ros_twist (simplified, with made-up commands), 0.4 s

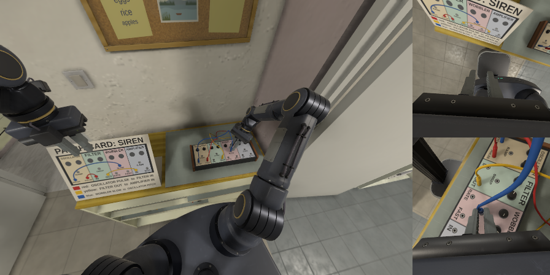R 407 -348 90, -18 55 -82, 95 31 0, 9. L 374 205 430, 0 0 -100, 0 -100 0, 22. Base. Camera 42 -30 746, 58 -24 -77, -39 -92 0

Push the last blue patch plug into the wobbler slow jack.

right_twist: {linear: {x: 0.001, y: 0.000, z: -0.019}, angular: {x: -0.01, y: 0.01, z: -0.02}}
right_gripper: {position: 0.000}
left_twist: {linear: {x: 0.000, y: 0.000, z: 0.000}, angular: {x: 0.00, y: 0.00, z: 0.00}}
left_gripper: {position: 0.022}
cmd_vel: {linear: {x: 0.000, y: 0.000}, angular: {z: 0.000}}
